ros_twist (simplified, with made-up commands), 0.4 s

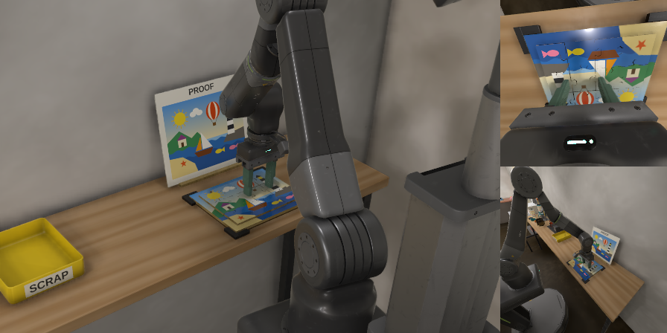R 512 -131 34, 0 0 -100, -16 99 0, 55. Base. Camera -574 586 822, 73 -47 -49, -51 -86 5

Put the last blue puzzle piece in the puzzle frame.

twist: {linear: {x: 0.004, y: -0.002, z: 0.185}, angular: {x: -0.05, y: -0.18, z: 0.00}}
gripper: {position: 0.095}
cmd_vel: {linear: {x: 0.000, y: 0.000}, angular: {z: 0.000}}
